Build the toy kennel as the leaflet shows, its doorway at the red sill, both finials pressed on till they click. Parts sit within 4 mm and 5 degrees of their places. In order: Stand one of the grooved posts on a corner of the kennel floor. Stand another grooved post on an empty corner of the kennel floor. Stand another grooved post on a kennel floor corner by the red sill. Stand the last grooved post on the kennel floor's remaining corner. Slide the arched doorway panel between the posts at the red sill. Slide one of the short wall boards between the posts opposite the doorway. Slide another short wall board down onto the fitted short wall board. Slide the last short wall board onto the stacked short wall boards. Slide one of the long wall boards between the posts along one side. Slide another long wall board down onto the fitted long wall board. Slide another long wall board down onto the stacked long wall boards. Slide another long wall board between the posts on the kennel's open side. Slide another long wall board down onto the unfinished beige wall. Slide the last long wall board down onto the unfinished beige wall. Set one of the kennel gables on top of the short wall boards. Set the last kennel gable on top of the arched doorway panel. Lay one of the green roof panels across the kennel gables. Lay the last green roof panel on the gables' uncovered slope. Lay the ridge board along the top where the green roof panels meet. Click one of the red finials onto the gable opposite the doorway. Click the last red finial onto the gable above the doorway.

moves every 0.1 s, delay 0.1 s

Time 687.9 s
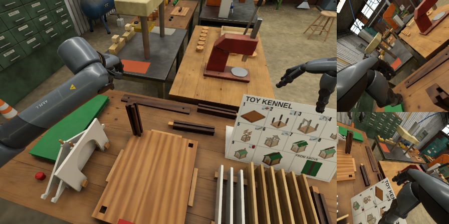C548 R595581337500600499458501591096t517487622i529606623m506607625r482607621e627566236 L456597375490598519482517403050t517487623i527420625m506420625r484420621e396586282 E500549

L550519506496500495500
L549520505496500496500
L549522504496500496500
L548525503496500496500e530507516
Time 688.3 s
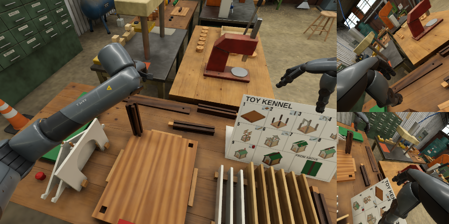C548 R595581337500600499458501591096t517487622i529606623m506607625r482607621e627566236 L477606377496599512483511402050t517487623i527420625m506420625r484420621e410591291 E500549

L547527502497500497500
L545528500497500498500
L544530498497501498500
L544532497498501499500
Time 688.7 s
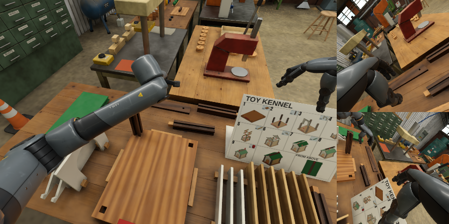C548 R595580337500600499458501591096t517487622i529606623m506607625r482607621e627566236 L497617378500600507483506402050t517486623i527420625m506420625r484420621e423594296 E500549

L542535496498501499500
L541536495498501499500
L539537494498501500500
L539537494e531503500
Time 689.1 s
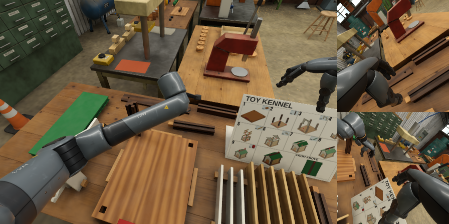C548 R595580337500600499458501591096t517487622i529606623m506607625r482607621e627566236 L515633375500600503482503402050t517486623i527420625m506420625r484420621e437597296 E500549

L539536494499500500500
L538536494498501499500
L531536495
L522535497
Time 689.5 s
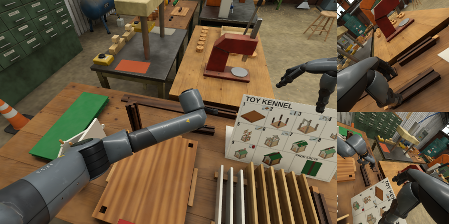C548 R595581337500600499458501591096t517487622i529606623m506607625r482607621e627566236 L531649373500600500480500402050t517487623i527420625m506420625r484420621e452598295 E500549

L512531498500500500500
L505525499
L501514499
hold
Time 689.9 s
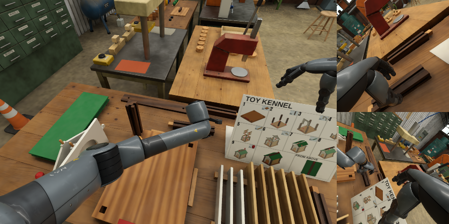C548 R595581337500600499458501591096t517487622i529606623m506607625r482607621e627566236 L535660372500600500480500402050t517487623i527420625m506420625r484420621e458599293 E500549

hold
hold
L499508501
L499515502
L499518502
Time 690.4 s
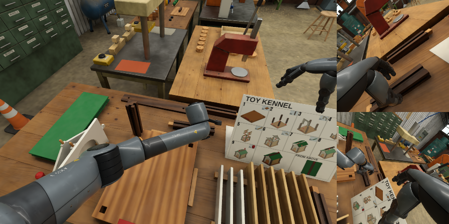C548 R595580337500600499458501591096t517487622i529606623m506607625r482607621e627566236 L535662373500600500481500402050t517487623i527420625m506420625r484420621e459600293 E500549

L500516501
L500513500e503499501
L500509499e501497503
L499505500
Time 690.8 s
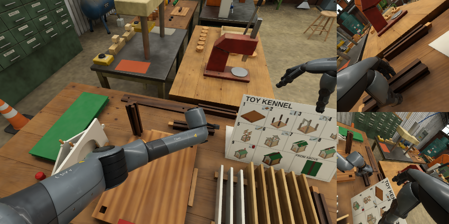C548 R595580337500600499458501591096t517487622i529606623m506607625r482607621e627566236 L535668373500600500480500402050t517487623i527420625m506420625r484420621e461599293 E500549

hold
hold
hold
hold
Lt500497500i500503500m500503500r500503500
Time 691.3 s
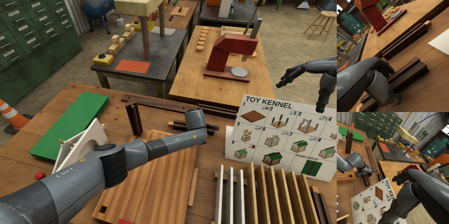C548 R595580337500600499458501591096t517487622i529606623m506607625r482607621e627566236 L535669373500600500480500402050t517486623i527420625m506420625r484420621e461599293 E500549

Lt500495500i500505500m500505500r500505500
Lt500495500m500505500
Lt500496500i500505500m500505500r500505500
Lt500496500i499505500m500505500r500505500
Li499505500m500505500r500505500
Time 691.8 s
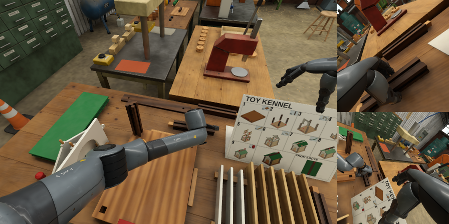C548 R595580337500600499458501591096t517487622i529606623m506607625r482607621e627566236 L535669373500600500480500402038t517481623i526426625m506427625r485426621e461599293 E500549

Lt500497500i499506500m500501500r500505500
Lt500497500i499506500r500505500
Lt500501500i500501500m500501500r501506500
Lt501484496i499508497m500506498r500502499
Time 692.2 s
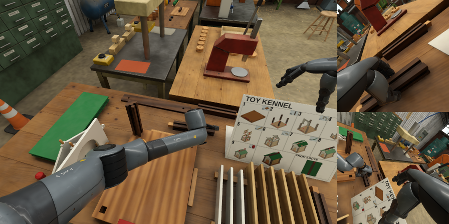C548 R595580337500600499458501591096t517487622i529606623m506607625r482607621e627566236 L535669373500600500480500402033t517480624i525431625m506429625r486432621e461599293 E500549

Lt503467489i499517494m500511496r500505499
Lt505456482i498523491m500513495r500506498
Lt505459483
Lt505459483i498525491m500513496r501507498
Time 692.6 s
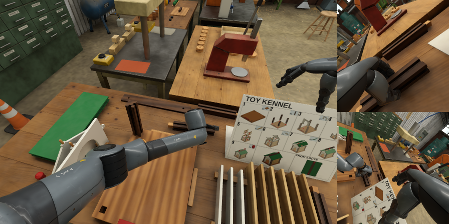C548 R595580337500600499458501591096t517487622i529606623m506607625r482607621e627566236 L535669373500600500480500402027t517476623i525432624m506432624r486432621e461599293 E500549

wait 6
L500498500
L500490500
L500479500
L499468500499500498500
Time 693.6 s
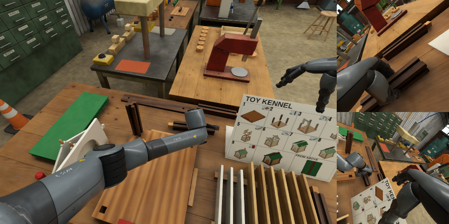C548 R595581337500600499458501591096t517487622i529606623m506607625r482607621e627566236 L535667373500600500481500402027t517476623i525432625m506432624r486432621e459599293 E500549

L498462500498500495500
L498465498496499490500
L497472497495499485500
L497475498494499483500e476504500
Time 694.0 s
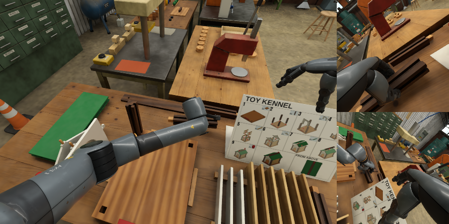C548 R595580337500600499458501591096t517487622i529606623m506607625r482607621e627566236 L535652372511599496481499402027t517476623i525432625m506432624r486432621e450600294 E500549

L497476498494499483500e478503499
L497476497494499483500
L497477497493499483500
L497477497493499482500
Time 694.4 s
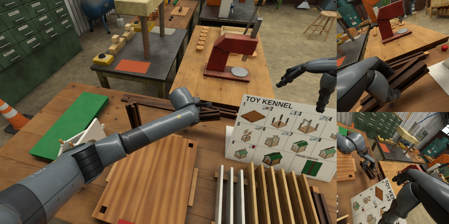C548 R595580337500600499458501591096t517487622i529606623m506607625r482607621e627566236 L534642371536592488482495402027t517476623i525432625m506432624r486432621e442601293 E500549

L497477497494498483500
L497477497494498483500
L497478497494499483500
L497479497494499482500
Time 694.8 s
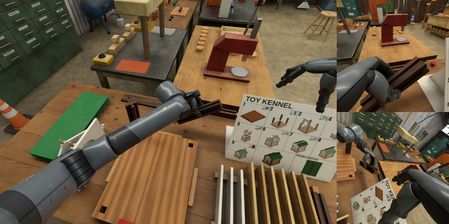C548 R595580337500600499458501591096t517487622i529606623m506607625r482607621e627566236 L534631370559578481482490402027t517476623i525432625m506432624r486432621e436604290 E500549

L498479496494499482500
L497485491494499483500
L497491485494499483500
L497497481494499483500
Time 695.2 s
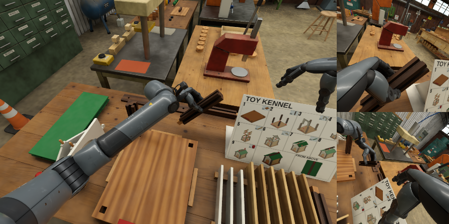C548 R595580337500600499458501591096t517487622i529606623m506607625r482607621e627566236 L533623366578559476480486403027t517476623i525432625m506432624r486432621e432609284 E500549

L497500478494499483500e489515476
L496503476494499483500
L496503477494499483500
L497507479494499485500
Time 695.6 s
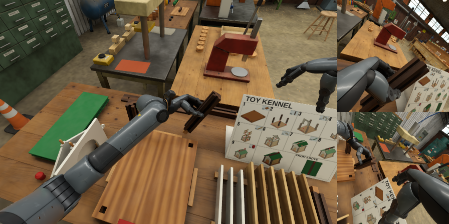C548 R595580337500600499458501591096t517487622i529606623m506607625r482607621e627566236 L532623357590535473478483404027t517476623i525432625m506432624r486432621e428615273 E500549

L498513483495499487500t504460483m500514495
L499518490
L500519496499500497500
L500512499
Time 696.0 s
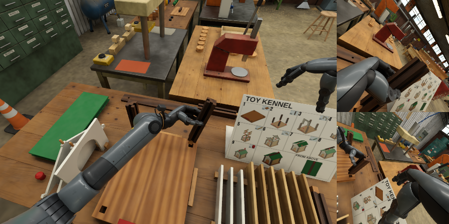C548 R595580337500600499458501591096t517487622i529606623m506607625r482607621e627566236 L532628351594519473477482404027t517476623i525432625m506432624r486432621e428618267 E500549

hold
hold
hold
hold
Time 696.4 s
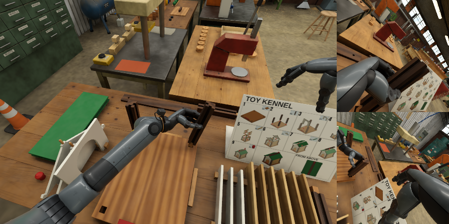C548 R595580337500600499458501591096t517487622i529606623m506607625r482607621e627566236 L532630351595518473476481405027t517476623i525432625m506432624r486432621e428618266 E500549

hold
L501499500
hold
hold
hold
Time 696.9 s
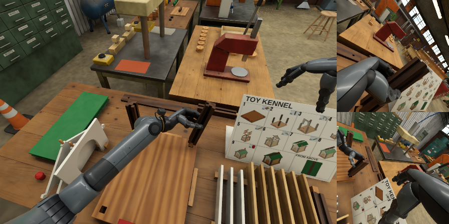C548 R595580337500600499458501591096t517487622i529606623m506607625r482607621e627566236 L532630351594519473476481405027t517476623i525432625m506432624r486432621e428618266 E500549

L500501499501499500500
L500502500501498500500
L500502500501498500500
L499502500502498500500
L500502500502498500500
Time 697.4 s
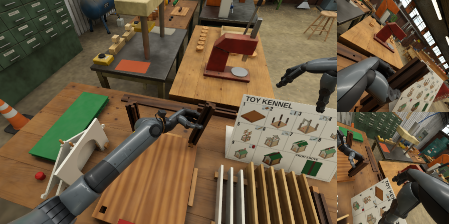C548 R595580337500600499458501591096t517487622i529606623m506607625r482607621e627566236 L532631351595519476479483404027t517476623i525432625m506432624r486432621e428619265 E500549

L500503500502498500500
L500504500
L500504500
L501502501
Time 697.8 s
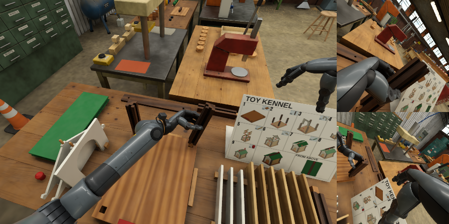C548 R595580337500600499458501591096t517487622i529606623m506607625r482607621e627566236 L532632351596520478481485403027t517476623i525432625m506432624r486432621e429619264 E500549

L502501501
L502501502
L503501502
hold
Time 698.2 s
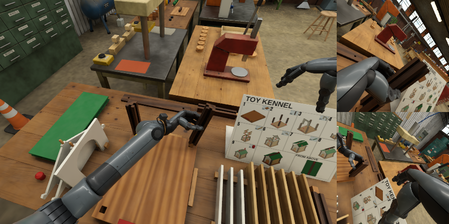C548 R595580337500600499458501591096t517487622i529606623m506607625r482607621e627566236 L533633352596520478481485403027t517476623i525432625m506432624r486432621e430619265 E500549

L501500500
L495502497502500495500
L488503493505500490500m500514494r500508497
L482505490507500488500
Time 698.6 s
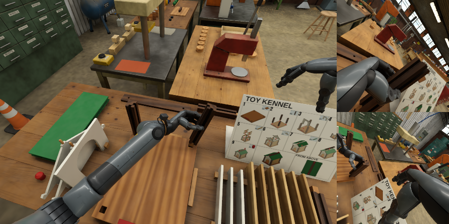C548 R595580337500600499458501591096t517487622i529606623m506607625r482607621e627566236 L532634351596516478480488403027t517476623i525432625m506432624r486432621e428619263 E500549

L482505490508500487500
L486505492506500490500
L492505495503500494500
L496506497502500496500
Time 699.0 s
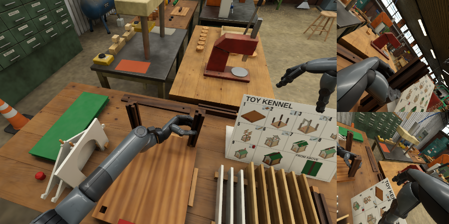C548 R595580337500600499458501591096t517487622i529606623m506607625r482607621e627566236 L525636348598502480480501402027t517476623i525432625m506432624r486432621e430622257 E500549

L497507498
L499507499
L499508499
L500505499
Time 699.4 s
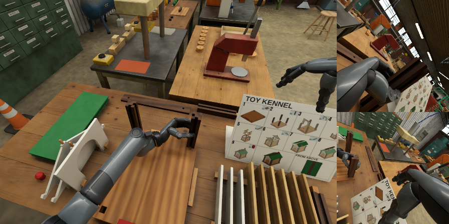C548 R595580337500600499458501591096t517487622i529606623m506607625r482607621e627566236 L524639347598500480480503402027t516476623i525432625m506432624r486432621e432623255 E500549

L500502500500500500500
hold
hold
Lt504469489i499519494m500511496r500505498
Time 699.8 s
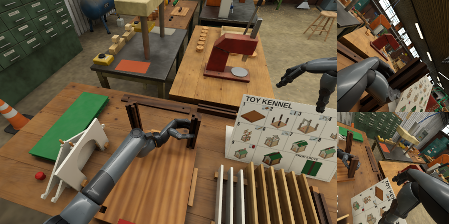C548 R595580337500600499458501591096t517487622i529606623m506607625r482607621e627566236 L525639347598500480480503402028t517476623i525431625m506431624r485432621e433623256 E500549

Lt501489498i500507499m500504499r500502500
Lt500501500i500499500m500499500r500499500
L500501499i500499500m500499500r500499500
Lt499501500i500499500m500499500r500498500
Lt500502500i500498500m500498500r500498500
Lt500505500i500495500m500495500r500495500
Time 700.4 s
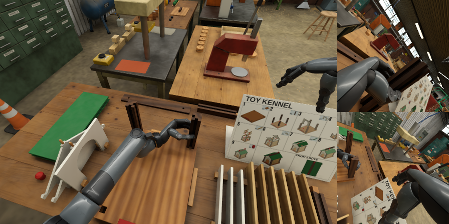C548 R595580337500600499458501591096t517487622i529606623m506607625r482607621e627566236 L524640347598500480480503402033t517479623i526429625m506429625r485429621e433623255 E500549

Lt500509500i501490499m500490499r499492500
Lt500507500i501493499m500493499
Lt500503500i500497500m500497500
hold
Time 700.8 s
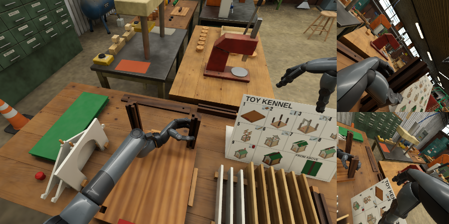C548 R595580337500600499458501591096t517487622i529606623m506607625r482607621e627566236 L525640347598500480480503402049t517486623i526421625m506421624r485421621e432623255 E500549

Lr500499500
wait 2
L489499502
L477496505
L469484505501500502500e473494501
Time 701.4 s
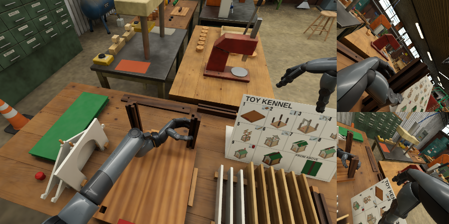C548 R595580337500600499458501591096t517487622i529606623m506607625r482607621e627566236 L520639348598500480480503402048t517486623i526421625m506421624r485421621e430623255 E500549

L468469504502501506500e461489503
L471456502504502511500e452481506
L475448499505502514500
L478445497505502516500
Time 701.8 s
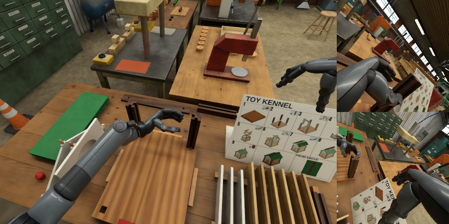C548 R595580337500600499458501591096t517487622i529606623m506607625r482607621e627566236 L507622349596516478478504403048t517486623i526421625m506421624r485421621e411615257 E500549

L479445497505502516500
L479445497505502516500
L479446498505502516500
L477447498505502516500
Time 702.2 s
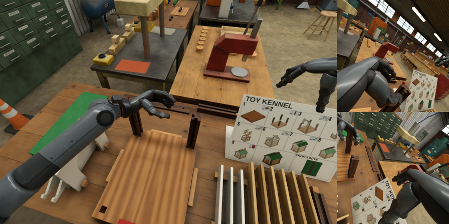C548 R595580337500600499458501591096t517487622i529606623m506607625r482607621e627566236 L498600348589541478474506404048t517486623i526421625m506421624r485421621e395600263 E500549

L473450497505502517500
L466458496506502517500
L460468495506502517500
L453479494505502518500
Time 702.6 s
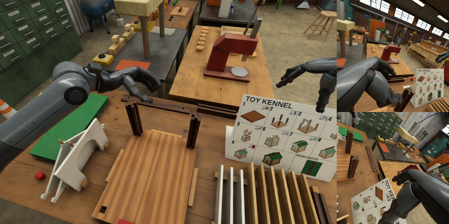C548 R595580337500600499458501591096t517487622i529606623m506607625r482607621e627566236 L483583346575564481470507405048t517486623i526421625m506421624r485421621e384585265 E500549

L449489494505503518500
L446496494505503517500
L445498494505502516500
L445499494505502516500
